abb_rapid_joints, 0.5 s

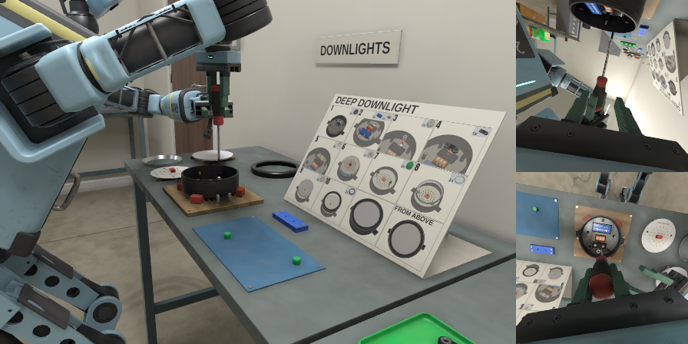R joints 145 22 -90 105 -65 92 56, 425 -48 246, -1 1 -100, -45 89 1, 29. L joints 94 48 -71 107 -20 47 -85, 446 41 205, -22 -97 0, 97 -22 0, 46. Torso joints 362. Base. Camera 142 -955 335, 38 88 -28, 92 -39 1
T_ROB_R: MoveAbsJ [145.0,22.4,-90.3,105.0,-65.2,92.3,56.2], vmax, fine, tool0;
T_ROB_R: g_MoveTo 28.7;
T_ROB_L: MoveAbsJ [93.9,48.1,-71.1,107.1,-20.4,47.4,-85.0], vmax, fine, tool0;
T_ROB_L: g_MoveTo 46.2;
Set_torso [362.0];
Set_base [0.0,0.0,0.0];

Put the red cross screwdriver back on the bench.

T_ROB_R: MoveAbsJ [138.5,21.1,-82.1,103.9,-69.2,98.9,-6.5], vmax, fine, tool0;
T_ROB_R: g_MoveTo 0.5;
T_ROB_L: MoveAbsJ [93.8,48.1,-71.1,107.1,-20.4,47.4,-85.1], vmax, fine, tool0;
Set_base [-0.2,-0.2,0.0];
